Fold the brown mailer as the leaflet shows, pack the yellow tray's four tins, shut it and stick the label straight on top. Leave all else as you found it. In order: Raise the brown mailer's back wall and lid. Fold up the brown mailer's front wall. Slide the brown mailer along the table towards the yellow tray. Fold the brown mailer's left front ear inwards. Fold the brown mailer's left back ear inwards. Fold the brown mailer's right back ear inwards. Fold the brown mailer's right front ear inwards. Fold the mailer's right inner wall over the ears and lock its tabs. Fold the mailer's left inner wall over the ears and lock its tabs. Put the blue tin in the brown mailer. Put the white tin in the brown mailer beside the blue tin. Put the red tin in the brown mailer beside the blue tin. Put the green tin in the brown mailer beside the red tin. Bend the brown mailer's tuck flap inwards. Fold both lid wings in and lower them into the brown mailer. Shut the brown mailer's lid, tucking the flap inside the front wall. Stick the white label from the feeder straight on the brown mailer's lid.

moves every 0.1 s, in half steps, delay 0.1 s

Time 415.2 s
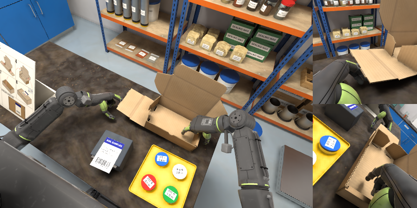C553 R551663331499600500410499543057t515498624i515596625m506544574r490540566l478539559e567619251 L468664361554580475446511416050t515486625i524421625m507421625r490460566l479461559e375651304

R491506503497500494500
R491506503497500494500
R490506501497500494500
R490506501497500494500
R491504503497500494500
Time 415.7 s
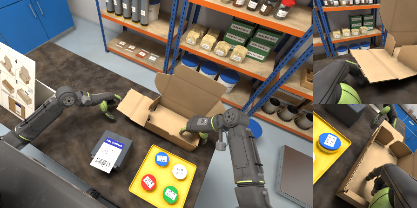C553 R549665332504600497410505542057t515498624i515596625m506544574r490540566l479539560e566619253 L468664361554580475446511416050t515486625i524421625m507421625r490460566l479461559e375651304

R490502504497500491500
R487500504496500487500
R487500504494500486500e501490516
R487502504493500487500
R490506501493500487500
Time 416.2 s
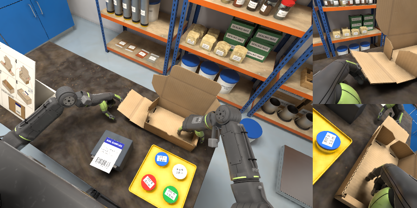C553 R547666333513599493410514542057t515498624i515595626m506544574r490540566l479539560e566618256 L468664361554580475446510416050t515486625i523421625m507421625r490460566l479461559e375651304

R493510501494500486500
R496512499496500490500i500502499 L499498499
R497514497i499503499 Li501500501
R500516497t500501501i499504499
hold
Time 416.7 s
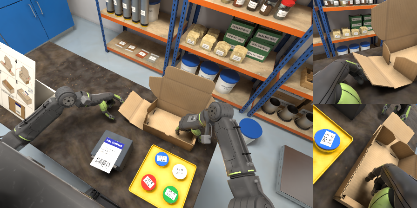C553 R546666334520597490412522541057t515497624i515593625m506544574r490540566l479539560e565618258 L468664361554580475446511416050t515486625i523421625m507421625r490460566l479461559e375650304

Ri499505500
Rt501503501i499506500
Ri499506499 L501496499
Rt501504501 L506482500506506503500i500501499
Rt501505501i500501500 L511466500511514506500
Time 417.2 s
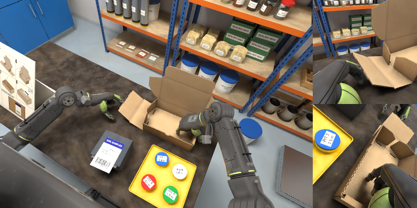C553 R546666334520598491412522541058t515496624i515594626m506544574r490540566l479539560e565618258 L468664361554580475446511416050t515486625i524420626m507421625r490460566l479461559e375650304

Rt500510501i500494501m500500497r500500498l500501498 L514458500516516507500
Rt500513501i500490501r500500497l501500497 L511460500516514507500
Rm500500497 L507474501i501498500
Rt500508501i500492501m500500497r500500497l501500497 L503488500503504500500
Rt500504501i500496501m500500497r500500497
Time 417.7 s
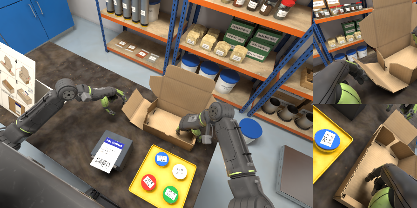C553 R546666334519598491412521541052t515501625i515592626m506544571r490540564l479539557e565618258 L470655361547585479437516424049t515486625i523422625m507421625r490460566l479461559e376648311

Rt500501501i500499500m500500497l500500498 L500500500
Rt500500501i500502500m500500497r500501498l500501498 L503498500501502501500
Rt500501500m500500499l500501499 L511484497508510506500
Rt500504501l500501500 L521470496517520511500
Rt500509501i500497500 L527464496520524514500
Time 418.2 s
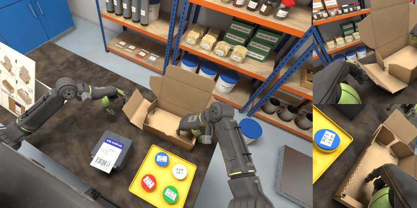C553 R546666334520598491412522542056t515496624i515591627m506544567r490541560l479540554e565618258 L472653360544587480432518429050t515486625i524421625m507421625r490460566l479461559e377647316

Rt500512501i500494500m500501498r499501499l500501499 L526464495518524513500i501498501
R499516496r499501498l500501498 L516476496511516509500
Rt500508501i500495500m500500497r500501497
Rt500504501i500498501m500500498l500500498
Rt500501501i500500501m500500499r500501499l500500499
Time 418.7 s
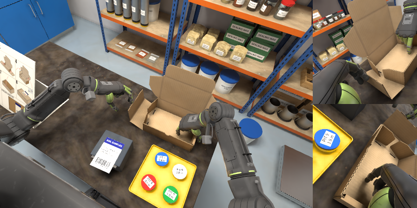C553 R546667334519598491412521542052t515501625i515591626m506544565r490542558l478541553e565618258 L476648360534593484422519441050t515486625i524421626m507421625r490460566l479461559e381644323

Rt500500501i500502500m500500501r500500501l500499501 L497496500i500499500
Rt500501500i500503499m500500503r500500503l501499503 L492480500
Rt500506501i500499500r500499503 L487462501
Rt500513502i500493501m500500501r500500501l501500501 L494462503500494503500i500499499
Rt500511502i500494501m500500498r500501498l500501498 L507472504499486507500i500500499
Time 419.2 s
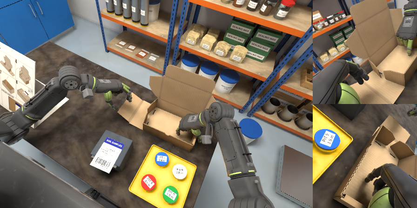C553 R546666334519598491412521542055t515497624i515591626m506544567r490541560l479540554e565618258 L474643360534593484422519440051t515486625i524420626m507421625r490460566l479461559e381643326

Rt500508501i500496500m500500497r500501497 L524486504498476513500i500501500
Rt500509501i500495500 L535494505498470516500
Rt500510501i500493501m500501498r499501498l500501498 L538498505498470516500
Rt500508501i500494501 L540498506498468516500
Rt500504501i500497501 L540498506500468517500
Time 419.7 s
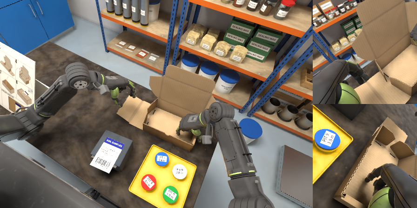C553 R546666334519598491412521542053t515500625i515592626m506544564r490543557l478541552e565618258 L480640361527596489435510425050t515486625i524421626m507421625r490460566l479461559e393643330

Rt500502501i500499500m500500501l500499501 L541498505500470517500
Rm500499502r500499501 L540506506498472516500
Rt500507501i500497500 L538516505500476514500e555484513
Rt500513501i500492500m500499500 L535530502503486511500e525480523
Rt500514501i500491501m500500499r500501499 L531536503504496507500e505478526
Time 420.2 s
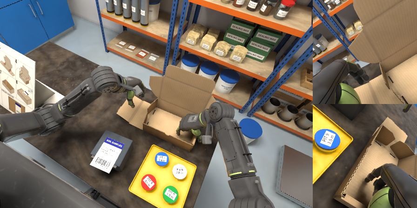C553 R546666334519598491412521542055t515498625i515592626m506544565r490542557l478541552e565618258 L492643362513599494457501410050t515486625i524421626m507421625r490460566l479461559e413639336

Rt500510501i500492501m500501498l501501499 L517526503e497486517
Rt500505501i500496501 L504508501500500500500
Rt500501501i501500500
Rt500500501i500502500m500499501r500499501l500499501
Rt500501500i500503499m500499503r500499502l500499502
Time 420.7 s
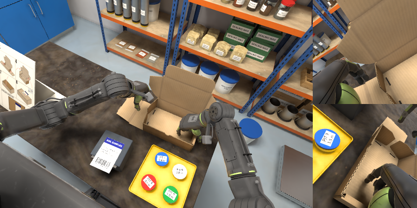C553 R546666334519598491412521542054t515499625i515590627m506545563r490543556l478542551e565618258 L495648363511599496458501409050t515486625i524421626m507421625r490460566l479461559e412637338

Rt500504501i500501500r500499503
Rt500509501i500497500r500500501 L497500500
Rm500500499r500500499l501500499
Rt500507501i500499500
Rt500504500i500501500
Rt500502500i500503500m500500501r500500501l500500501
Rt500501500i500504500m500500502r500500502l500500502
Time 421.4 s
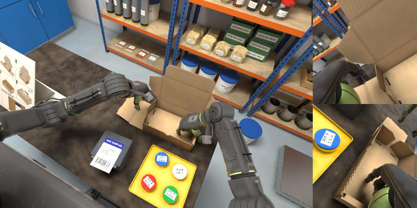C553 R546667334519598491412521542053t516499625i515589626m506544565r490542558l479541552e565618258 L495648363511599496458501409050t515486625i524421626m507421625r490460566l479461559e412637338

Rt499499500m500500504r500499503l500499503 L499512501
Ri500506499m500500504r500499503l501499503 L499538501
Rm500500504r500499503l501499503 L497556500
L497560500
Rt500500501m500500502r500500502l500500502 L499546499
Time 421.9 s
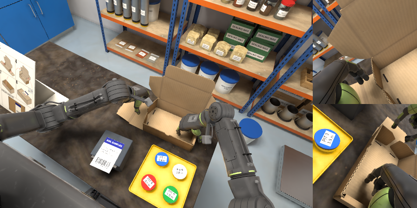C553 R546667334519598491412521542055t515497624i515589626m506544570r490541562l479539556e565618258 L495656363511599495458500409050t515486625i524421626m507421625r490460566l479461559e410640335

Ri500507499 L499522499
Rt500501500m500500502r500500502
Rt500504501i500505500
Rt500509501i500500501m500500499r500500499l500500499
Rt500506501i500502500m500500497r500500497l500500498 L509500494t500512500i500488500m500488500
Rt500508501i500501500 L528502483t500513500i500487500m500486500
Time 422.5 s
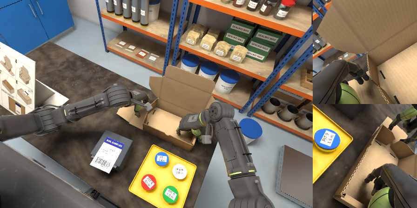C553 R546666334520598491412522542056t515496625i515589627m506544572r490541564l478540558e565618258 L495661363511599496458501409050t515486625i524421626m507421625r490460566l479461559e408642333

Rt500511501i500496500m500500497r500500497l501501498 L545502478
Rt500511501i500495500m500500497r500500497l501501498 L551500478
Rt500508501i500497500m500500497l501501498 L547498479496500501500i500498499
Rt500503500i500499500m500500497r500501497l500501498 L541496476491502503500i500498499
Rt500501500i500501500 L533496473489502506500
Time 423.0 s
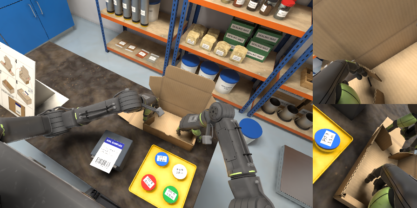C553 R546667334519598491412521542051t515501625i515590626m506544567r490541559l479541554e565618258 L507661357510599493458498409076t514499625i523408625m507407625r490460566l479461559e421641331

Rt500500501i500503500r500501500 L519498470489502506500t502501499i500498500
Rt499500501i500504500m500500502r500500502l500499501 L504498476490502504500e514494500
Rt499500501i500505500m500500503r500499503l500499502 L496498484491500503500t502503499
Rt500502500m500500504r500499503l501499503
Rt500507501i500499500m500500502 L496500496499500501500t502506499i501500500
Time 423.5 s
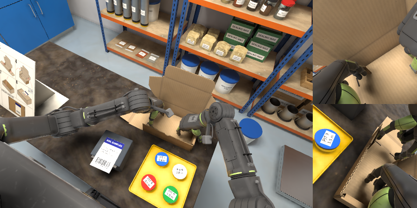C553 R546666334519598491412521542056t515496625i515590627m506544567r490541560l478540554e565618258 L511661351506599485457489410074t514495624i523406625m507407625r490460566l479461559e426639330

Rt500513501i500495500m500500499r500501499l501500500 L500500500504500499500t502507499
Rt500517501i500490500m500500497r500501497l500500498 L503500509511500494500t502508499i501501500
Rt500514501i500492500 L506502514517498492500t502507500
Rt500507501i500496501m500500497r499500497l500500498 L507504518520496492500t502505500
Rt500501500i500502500m500500497r499501498l500501498 L508504523523496489500
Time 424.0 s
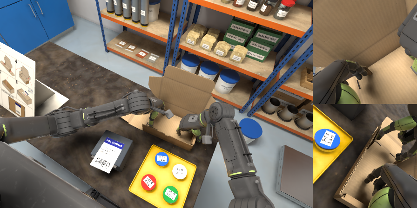C553 R546667334519598491412521542047t515504625i515587626m506544566r490542559l479540554e565618258 L512661353509599491457496410079t516501624i524407625m507407625r490460566l479461559e425640330

Rt500498500i500506500m500501498 L511502526528496486500t500501500i499500500
Rt500497500i500507499m500500501r500500501l500501500 L511500523528498486500t500499500
Rt500497500i500508499m500500503r500499502l501500502 L507498516521498490500
Ri501509499m500499504r500499503l501499503 L503498509513498493500t500498501m500496500
Rt500498500m500499504r500499503 Lt499498501m500495500
